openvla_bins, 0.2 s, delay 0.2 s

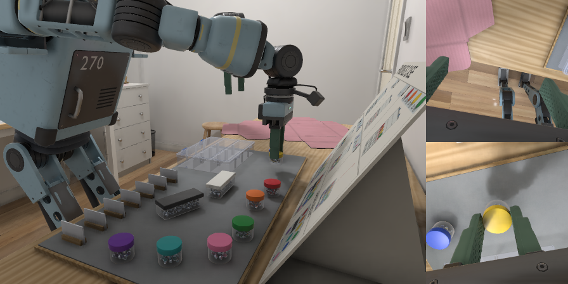R 152 23 704, 0 97 25, -42 23 -88, 32. L 76 -181 1005, 6 97 24, -42 24 -87, 110. Base. Camera 265, 0 -97 -26

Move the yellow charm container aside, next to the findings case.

97 126 119 128 128 128 52 128 128 128 128 128 128 255 128 128 128
